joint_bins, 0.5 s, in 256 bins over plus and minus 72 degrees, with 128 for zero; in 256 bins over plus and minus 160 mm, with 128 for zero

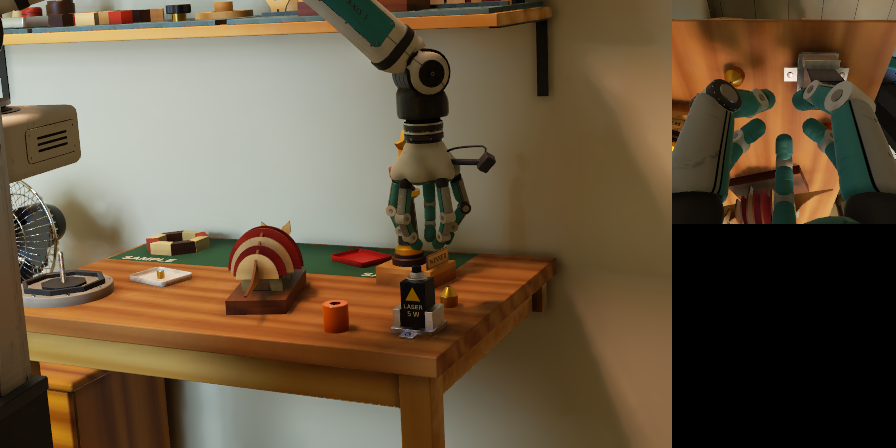R joints 53 60 72 1 47 -169, 458 -520 132, 1 0 -100, -43 90 -1, 38, tips 0 -27 147, 25 -8 146, 16 21 147, -16 22 147, -25 -9 146. Torso joints 869. Base. Camera -1181 -877 510, 94 29 -20, 28 -96 -6

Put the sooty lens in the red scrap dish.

133 125 142 128 116 128 61 128 128 128 128 128 128 128 128 128 128 128 128 128 128 128 128 128 128 128
